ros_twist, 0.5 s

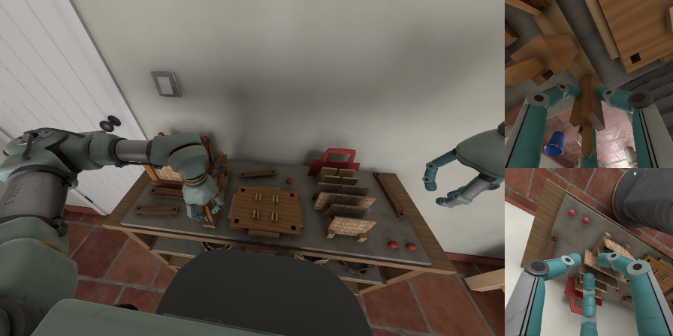R 375 -376 266, 0 0 -100, 0 100 0, 26, tips 0 -21 146, 18 10 146, -18 10 146. L 363 190 91, 0 0 -100, 1 -100 0, 25, tips 0 19 146, 20 -11 146, -17 -9 146. Base. Camera 105 10 568, 69 9 -72, 13 -99 0

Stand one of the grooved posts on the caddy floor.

right_twist: {linear: {x: 0.000, y: 0.000, z: 0.000}, angular: {x: 0.00, y: 0.00, z: 0.00}}
right_gripper: {position: 0.026}
right_thumb: {thumb_x: 0.000, thumb_y: 0.000, thumb_z: 0.000}
right_index: {index_x: 0.000, index_y: 0.000, index_z: 0.000}
right_middle: {middle_x: 0.000, middle_y: 0.000, middle_z: 0.000}
left_twist: {linear: {x: 0.003, y: -0.004, z: 0.049}, angular: {x: 0.00, y: 0.00, z: 0.00}}
left_gripper: {position: 0.009}
left_thumb: {thumb_x: 0.000, thumb_y: -0.002, thumb_z: -0.001}
left_index: {index_x: -0.003, index_y: 0.001, index_z: 0.000}
left_middle: {middle_x: 0.000, middle_y: 0.000, middle_z: 0.000}
cmd_vel: {linear: {x: 0.000, y: 0.000}, angular: {z: 0.000}}
